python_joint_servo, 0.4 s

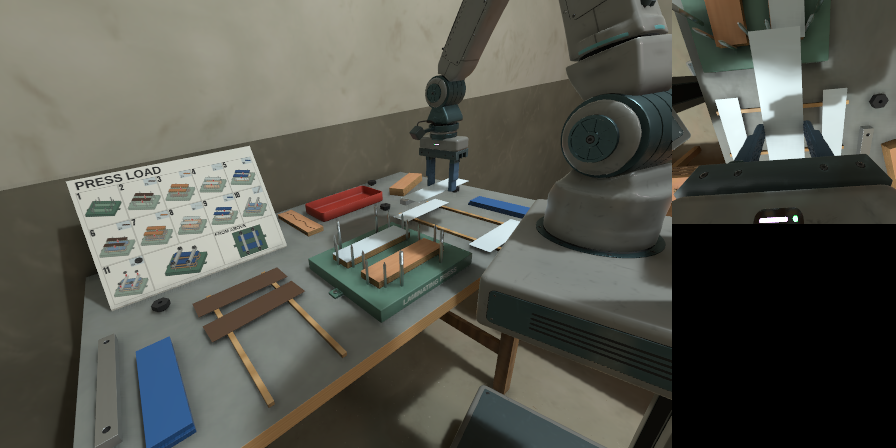R joints 31 18 9 134 -6 29 -94, 384 -134 136, 0 0 -100, 97 -22 0, 54. Torso joints 585. Base. Camera 61 612 404, 63 -65 -42, -75 -66 -10
arm.servo_j([0.537, 0.307, 0.162, 2.333, -0.101, 0.512, -1.641])
arm.gripper.move(0.054)
torso.move(0.585)
base.move(0.000, 0.000, 0.000)

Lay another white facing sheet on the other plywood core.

arm.servo_j([0.302, 0.239, 0.216, 2.452, -0.102, 0.464, -1.348])
arm.gripper.move(0.048)
